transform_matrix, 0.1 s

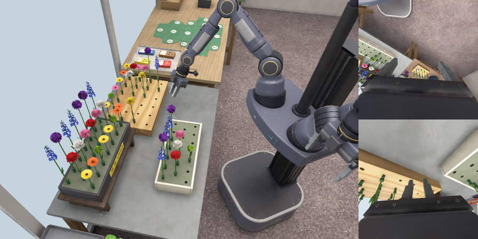R 484 -425 883, 40 6 -91, -7 100 4, 26. L 301 369 1235, 19 0 -98, 0 100 0, 110. Base. Camera 865 609 1914, -25 -61 -75, -93 37 1
right matrix: -0.912 -0.073 0.404 0.484 -0.052 0.997 0.062 -0.425 -0.408 0.035 -0.912 0.883; gripper: 0.026
left matrix: -0.982 -0.001 0.187 0.301 -0.001 1.000 0.000 0.369 -0.187 0.000 -0.982 1.235; gripper: 0.110
base: 0.000 0.000 0.000

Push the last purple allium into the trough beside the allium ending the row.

right matrix: -0.893 -0.073 0.443 0.481 -0.053 0.997 0.059 -0.481 -0.446 0.029 -0.894 0.882
